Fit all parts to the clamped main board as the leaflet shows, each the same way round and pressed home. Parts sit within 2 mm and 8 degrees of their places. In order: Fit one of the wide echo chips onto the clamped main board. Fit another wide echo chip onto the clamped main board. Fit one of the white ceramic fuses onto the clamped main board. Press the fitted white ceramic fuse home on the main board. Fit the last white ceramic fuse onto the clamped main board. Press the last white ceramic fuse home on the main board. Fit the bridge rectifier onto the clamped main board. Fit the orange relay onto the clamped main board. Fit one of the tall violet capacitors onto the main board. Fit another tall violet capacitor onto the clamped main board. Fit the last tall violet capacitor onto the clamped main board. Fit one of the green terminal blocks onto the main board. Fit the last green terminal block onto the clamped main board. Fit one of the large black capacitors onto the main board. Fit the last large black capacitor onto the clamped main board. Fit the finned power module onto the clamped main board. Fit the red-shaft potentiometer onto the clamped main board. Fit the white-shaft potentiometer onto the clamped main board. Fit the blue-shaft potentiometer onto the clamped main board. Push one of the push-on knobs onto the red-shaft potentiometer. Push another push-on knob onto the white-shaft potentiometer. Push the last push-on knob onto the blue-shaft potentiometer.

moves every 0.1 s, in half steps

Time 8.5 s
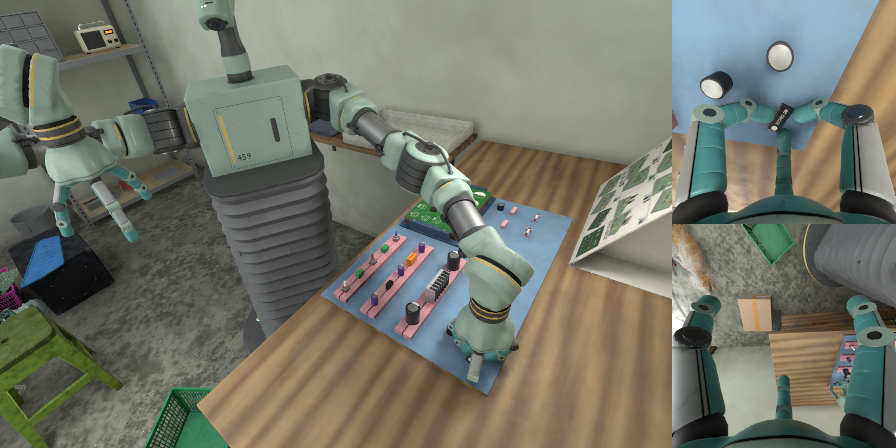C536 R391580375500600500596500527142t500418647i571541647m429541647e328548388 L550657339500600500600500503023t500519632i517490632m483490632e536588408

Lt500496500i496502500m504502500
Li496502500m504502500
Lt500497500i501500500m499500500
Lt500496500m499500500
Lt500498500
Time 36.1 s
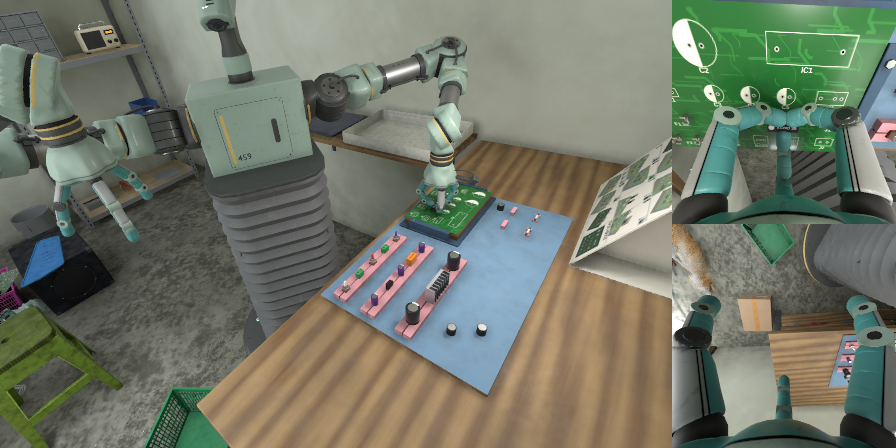C536 R391580376500600500596500527142t500418647i571541647m429541647e328548387 L560648454501600501485501401009t500509632i506499632m482489632e575560516

Lt500498499i497501498m504503498
Lt500501500i501500500m500499500
Lt500502500i502499500m499499500
Lt500503500i503498500m497498500
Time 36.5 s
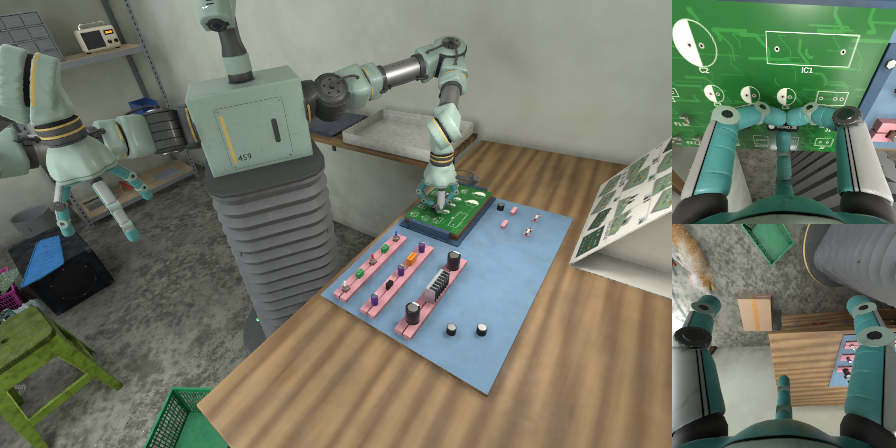C536 R391580376500600500596500527142t500418647i571541647m429541647e328548387 L560648455501600501485501401012t500511632i508498632m481488632e575560516

Lt500504500i503498500m496498501
Lt500508500i509494500m494497500
Li508493500
Li506494501m499500500
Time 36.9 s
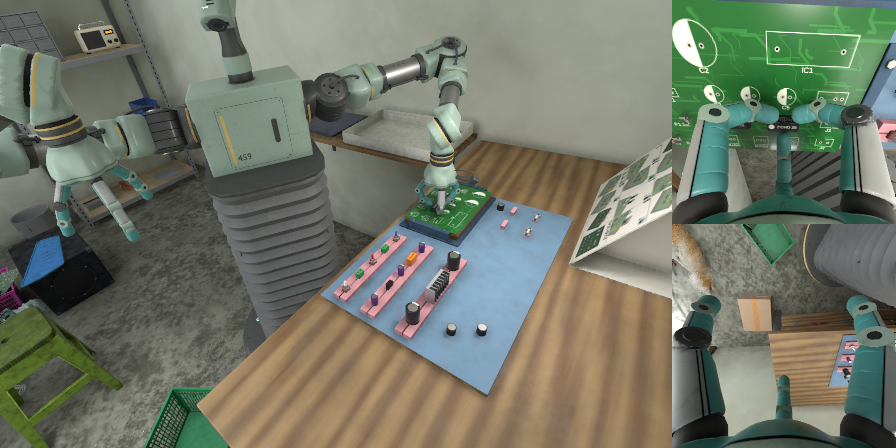C536 R391580376500600500596500527142t500418647i571541647m429541647e328548387 L560648455501600501485501401027t500519632i516492632m476486632e575560516

Lm503502500
Lm505503500
L497498501m506504500
hold
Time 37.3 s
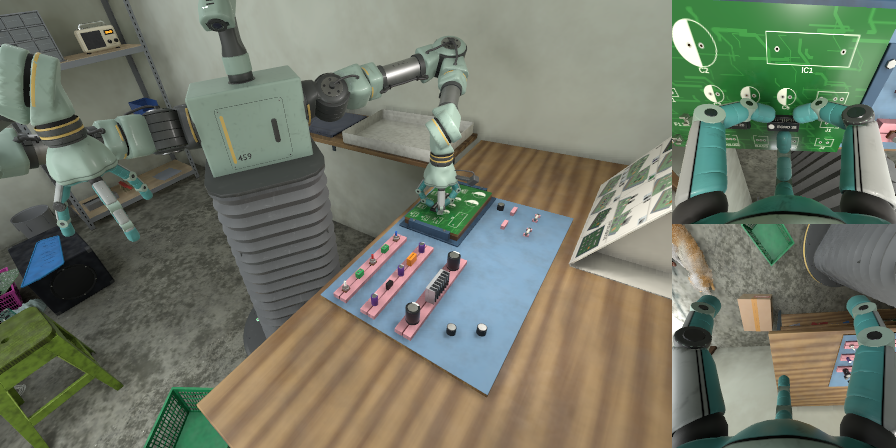C536 R391580376500600500596500527142t500418647i571541647m429541647e328548387 L560648455501600501485501401026t500520632i517490633m480489633e575560516

hold
L499496502m503502499
L499488502
L499480502m503502499
L490480509499502502500m504502499
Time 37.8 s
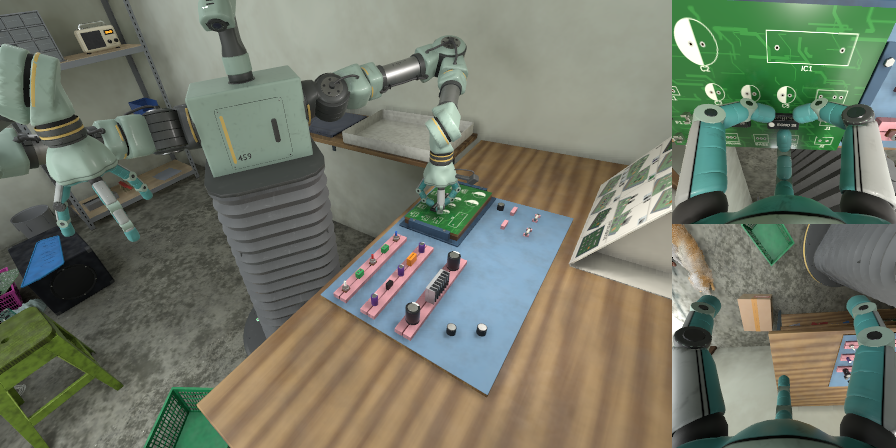C536 R391580376500600500596500527142t500418647i571541647m429541647e328548387 L560647455502600501485501401024t500520632i517490633m482490633e575560517

L477486519499508502500m501500500
L476498521499508502500
L483508515499506502500m499499500
L493514508
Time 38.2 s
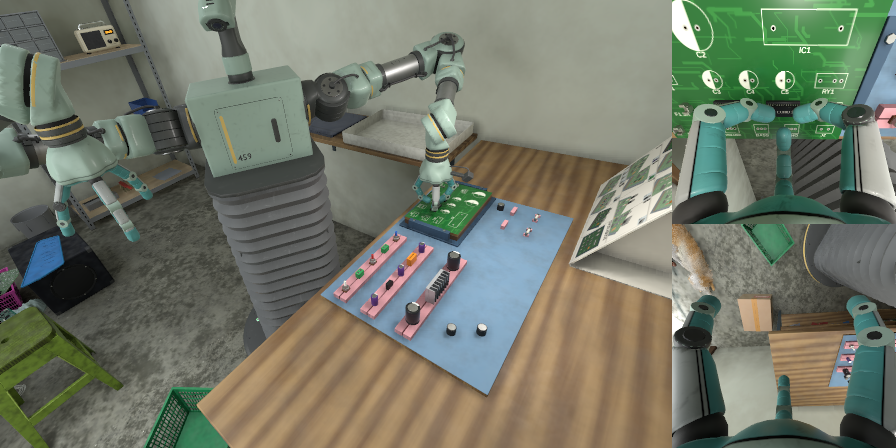C536 R391580376500600500596500527142t500418647i571541647m429541647e328548387 L557646457501600500481500402023t500520632i517490633m484490632e574558519

L498516504m499500500
L499516502
L498518504t500501501
L498518504t500501502
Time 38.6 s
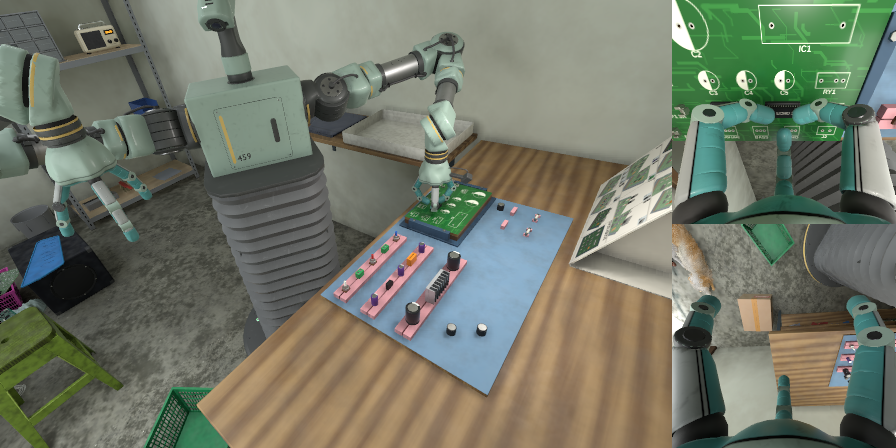C536 R391580376500600500596500527142t500418647i571541647m429541647e328548387 L557647457501600499481500402023t500519631i517490631m483490632e574558518

Lt500501502i501500501m502501499
L498502504t500499501i498502500m505503498
L498484504t500496499i494504498m508504495
L498480504t500495499i493505497m508504495
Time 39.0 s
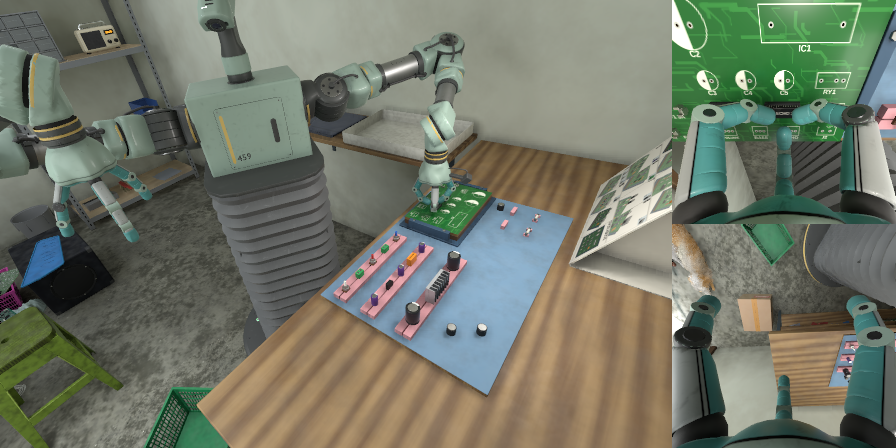C536 R391580375500600500596500527142t500418647i571541647m429541647e328548387 L557647457500600500481500402017t500518630i515491630m487493630e574558518

Lt500502502i502499502m496497502
L498488504i505497504m493496504
Li505497504
hold
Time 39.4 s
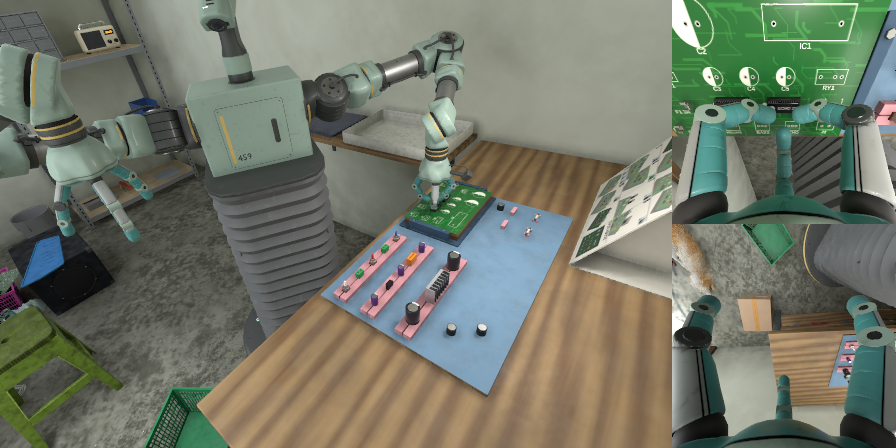C536 R391580376500600500596500527142t500418647i571541647m429541647e328548387 L557645457500600500481500402022t500519632i516490632m484490632e574557519

hold
L503488499500498500500t500495500i496503500m504502500
L506476496500492500500
L522464489498476504500m504503500
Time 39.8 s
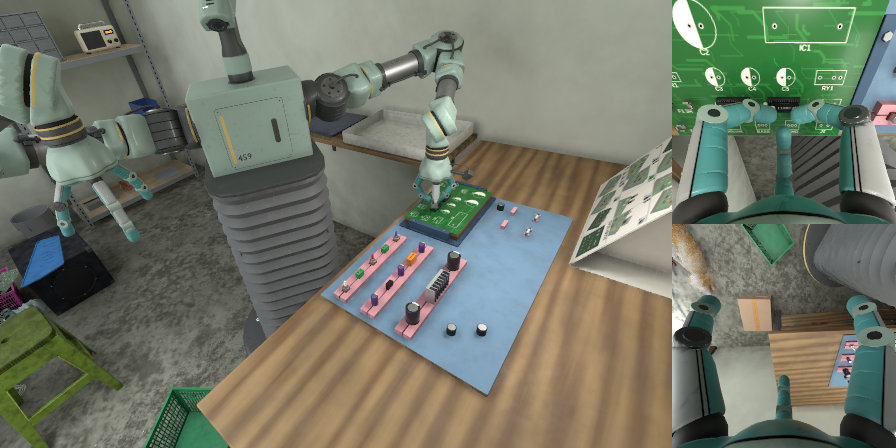C536 R391580376500600500596500527142t500418647i571541647m429541647e328548387 L557644457500600500482500402017t500516632i514492633m486491632e574557519

L539458479496456505500t500499499i497501498m502502499
L561462467494434509500t500500501i499500500m501501500
L578468458492418510500t500499499i497502498m503501498
L588478454490406509500t500496498i494504497m506503497
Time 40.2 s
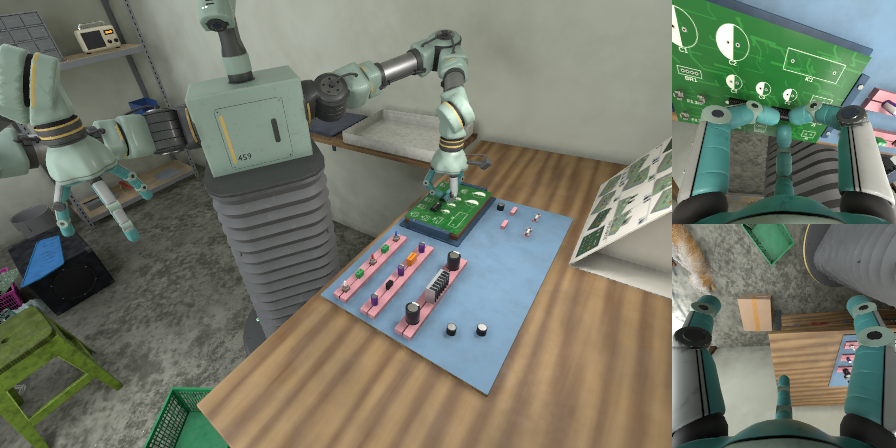C536 R391580376500600500596500527142t500418647i571541647m429541647e328548387 L565638452496600497514498401012t500514632i512493632m488493632e573556520

L593486452490400509500t500500501i501500501m499500501
L594492450488398508500t500501501
L594496450487398505500
L594496450484398502500m499499501
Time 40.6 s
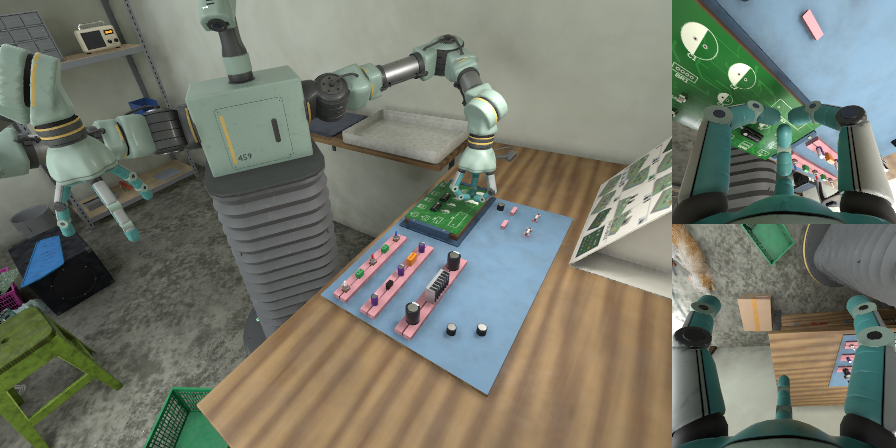C536 R392580376500600500596500527142t500418647i571541647m429541647e328548387 L581637443495599488565494425012t500514632i512493632m488493632e575559518

L593498452485398500500
L593498452486398498500
L591498451484400496500
L587500451485402494500
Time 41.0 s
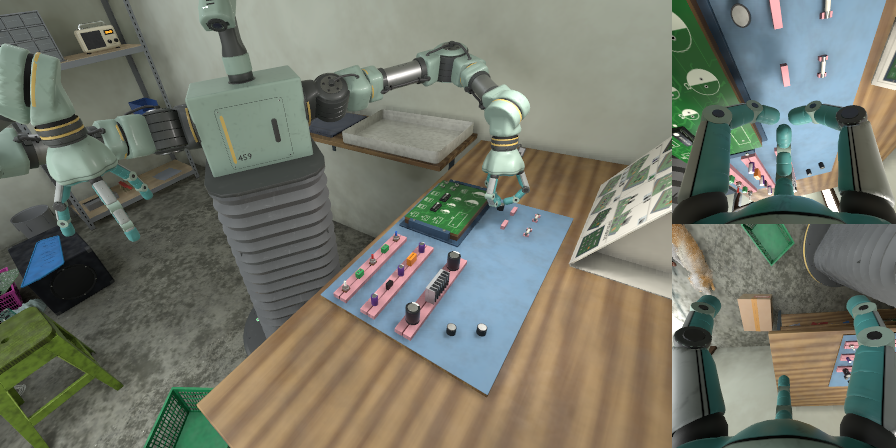C536 R391580376500600500596500527142t500418647i571541647m429541647e328548387 L597637435505598480596490473013t500514632i513493633m488493633e577563513

L582500453488406493500
L574504457490416494500
L563510463492428493500
L542526476494452493500
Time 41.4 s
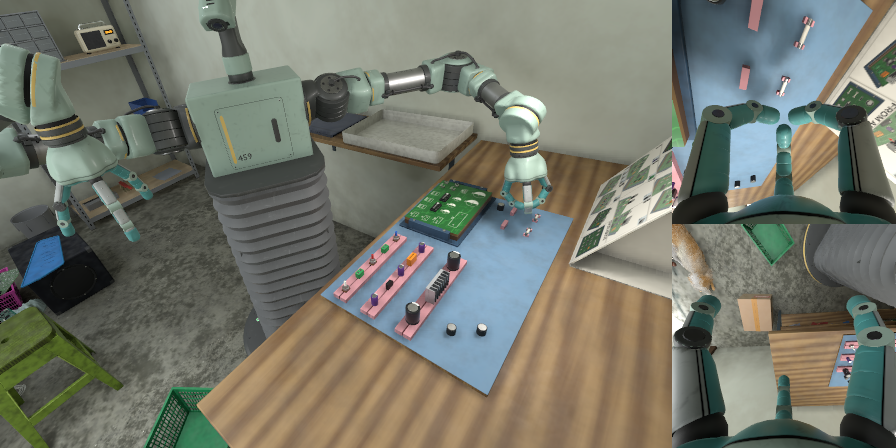C536 R392580376500600500596500527142t500418647i571541647m429541647e328548387 L610638427518596480597487522013t500514632i513493633m488493633e579569506

L521538487496472494500
L507536499
L500526500
L499514502500500500500
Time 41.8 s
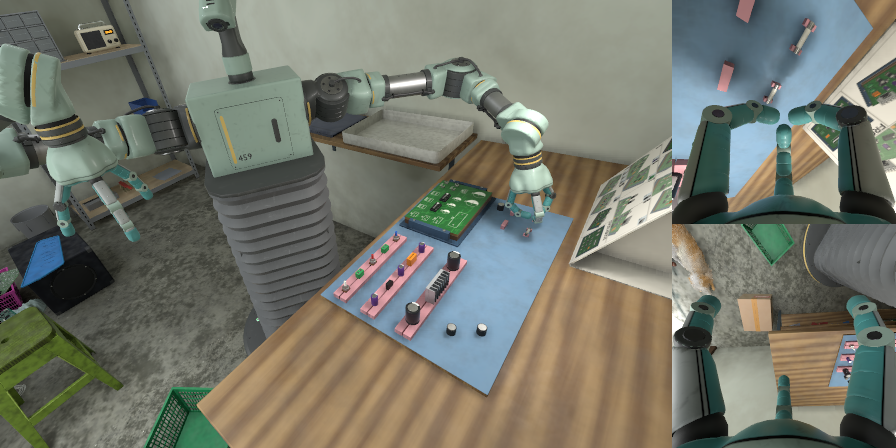C536 R392580376500600500596500527142t500418647i571541647m429541647e328548387 L614644426522596481593485534013t500514632i513493633m488493633e579571503

L497508501
hold
hold
hold
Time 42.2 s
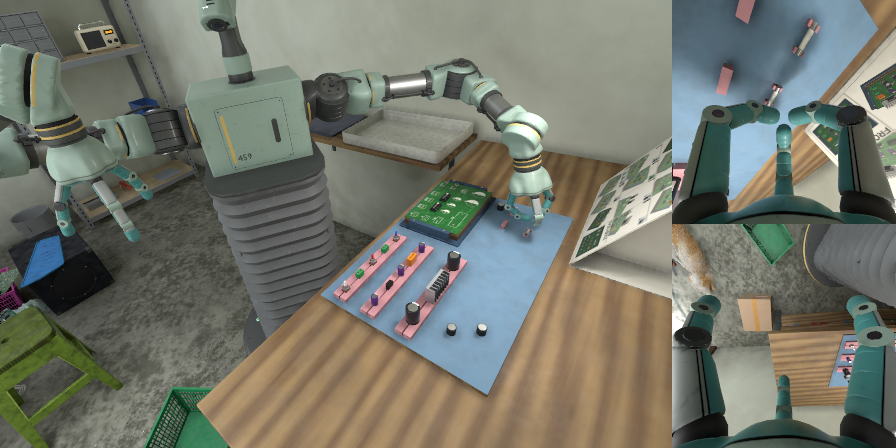C536 R391580376500600500596500527142t500418647i571541647m429541647e328548387 L613645426522596481593485534013t500514632i513493633m488493633e580572502

hold
hold
hold
L497494503
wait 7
L499504502
L499512502
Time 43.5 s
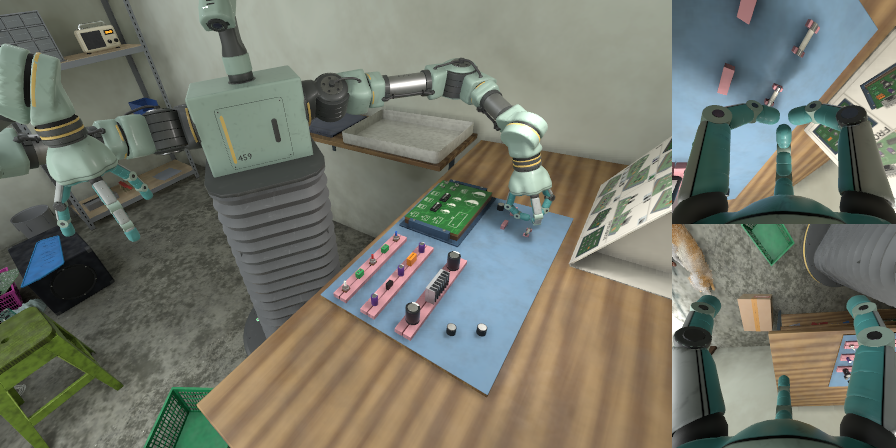C536 R392580376500600500596500527142t500418647i571541647m429541647e328548387 L613645426522596481593485534013t500514632i513493633m488493633e579572503

L497528501
L497540501
L497544501
L499540502
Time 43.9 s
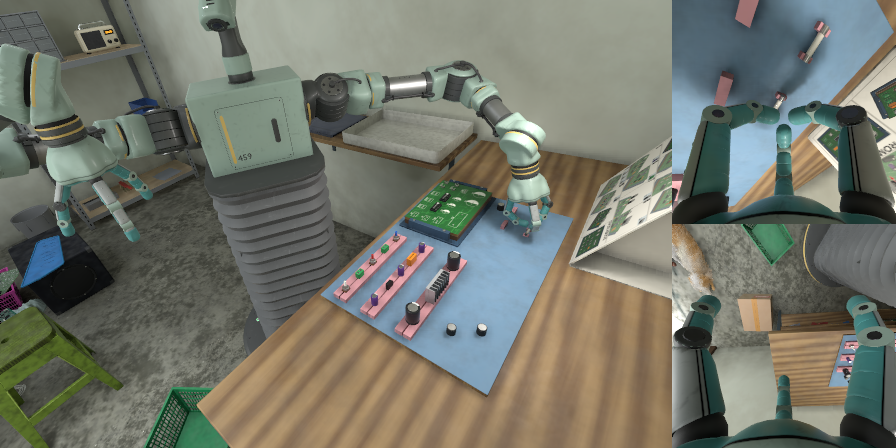C536 R392580376500600500596500527142t500418647i571541647m429541647e328548387 L613651426522596481593485534013t500514632i513493633m488493633e580573501

L499528502
L499518502
L497508501
hold
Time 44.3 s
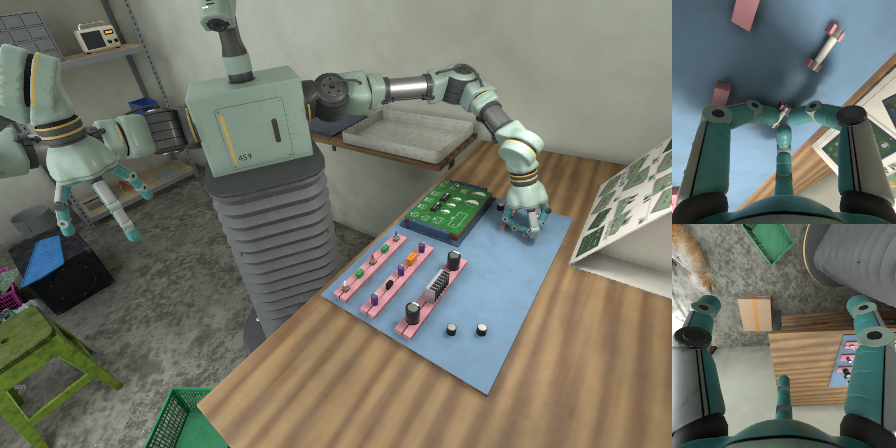C536 R391580376500600500596500527142t500418647i571541647m429541647e328548387 L613655426522596481593486534012t500514632i513493633m488493632e580575500

hold
Lt500500501
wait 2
Lt500496501i496502500m504502501
hold
Lt500495500i499500500m504502500
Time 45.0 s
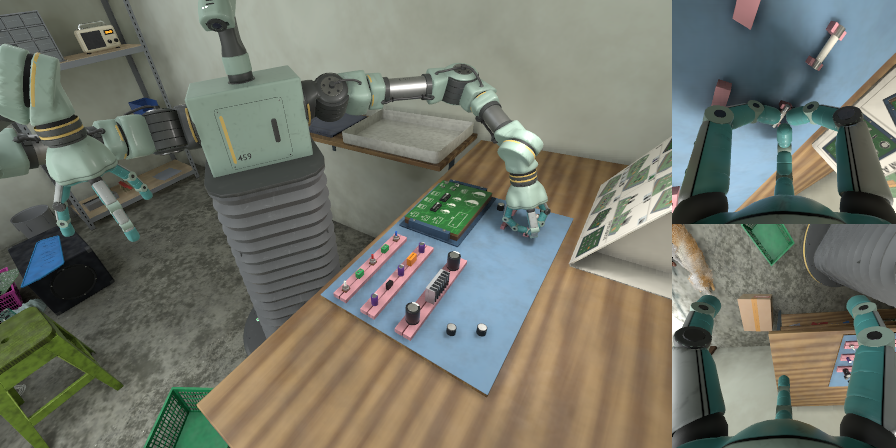C536 R391580376500600500596500527142t500418647i571541647m429541647e328548387 L613655425522596481593485534009t500511633i512494633m489495633e580575500

Lt500495499i500499499m505502500
Lt500495499m505502500
Lt500495500
Lt500499499i499501499m501500499
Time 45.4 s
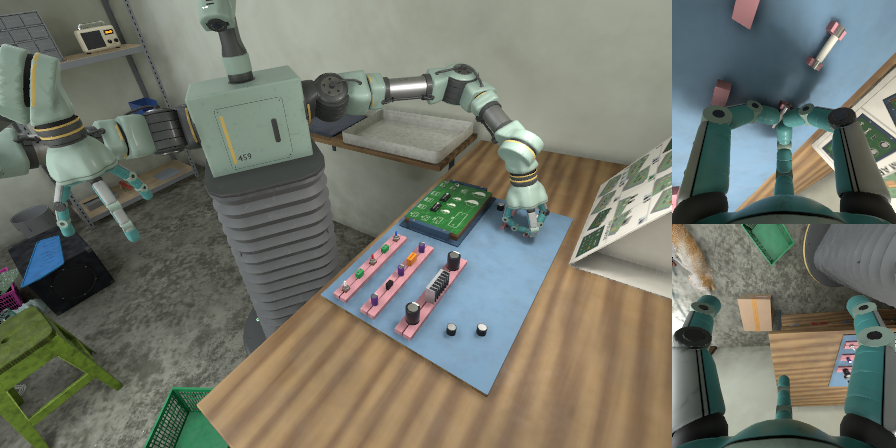C536 R391580376500600500596500527142t500418647i571541647m429541647e328548387 L613655425522596481593485534004t500507633i512493633m493496633e580575500

Lt500497497i495503497m504502497
L498498504
L498486504i495503497
L498468504
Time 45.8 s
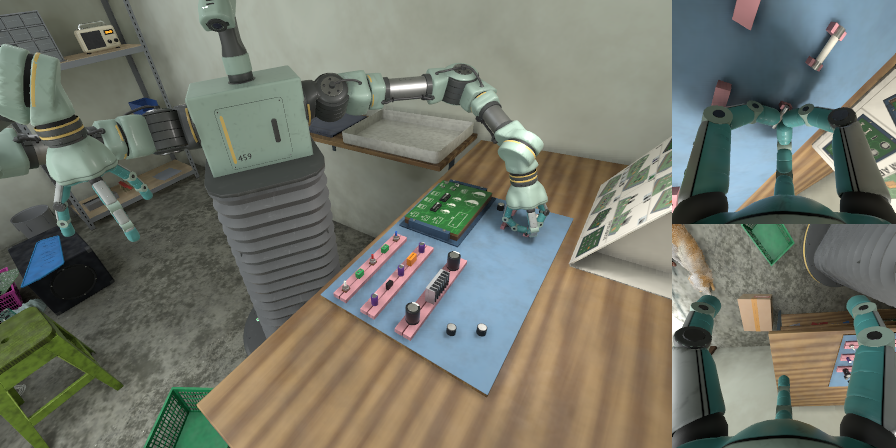C536 R391580376500600500596500527142t500418647i571541647m429541647e328548387 L613655426522596481593486534003t500507633i512493632m493497632e580575500

L497444507t500496497m505502497
L488424519i494504497
L471414544t500495497i493504496m506503496
L453416572t500495496e481442579
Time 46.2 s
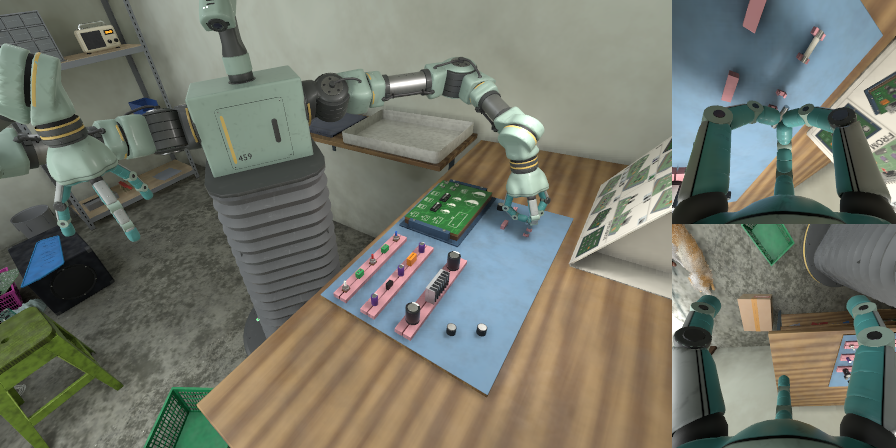C536 R392580376500600500596500527142t500418647i571541647m429541647e328548387 L612645428522596481593485534003t500507633i512493632m493497632e579570505

L436434599t500494496i492505495m507503495e467434601
L425458616t500494495m508504494
L421478625t500493495i491505494
L418490626
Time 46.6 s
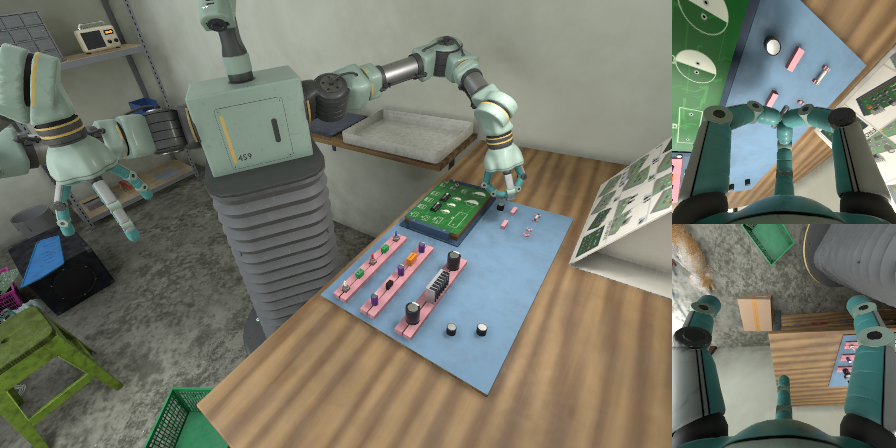C536 R391580376500600500596500527142t500418647i571541647m429541647e328548387 L601637445523595481593485534003t500507633i512493632m493497632e573558522

L418496626
L419498625t500495497i493504496m506503496
L424500618m506502496e425454588
L430504608e428468581
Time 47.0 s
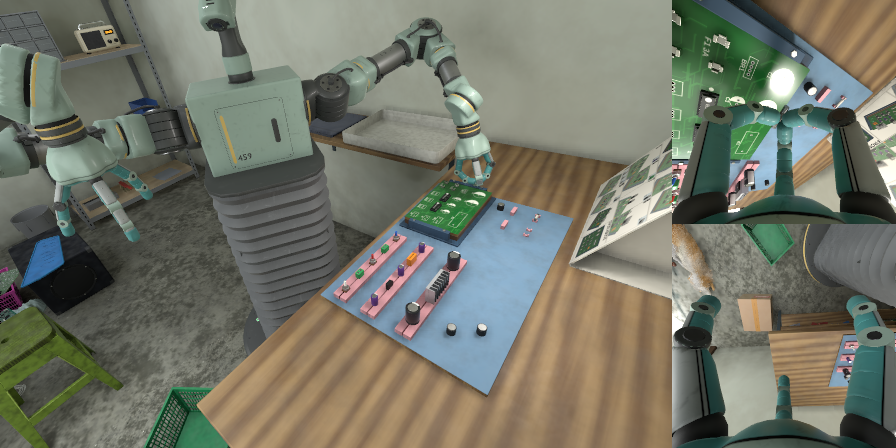C536 R391580376500600500596500527142t500418647i571541647m429541647e328548387 L589637466523595481593485534003t500507633i512493632m493497632e561548539

L441512591e439480566
L454522570e455490546
L472534543
L487538521
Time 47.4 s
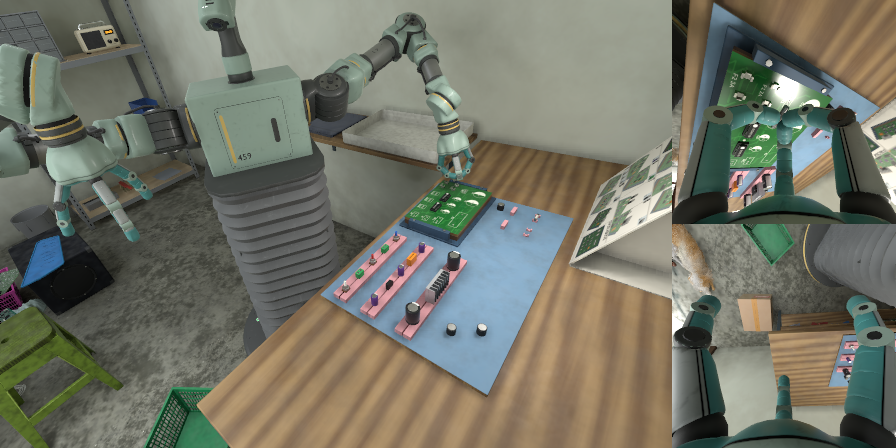C536 R391580376500600500596500527142t500418647i571541647m429541647e328548387 L581640479522596481593485534003t500507633i512493632m493497632e553546548

L495532507
L498520504
L499510502
L499504502
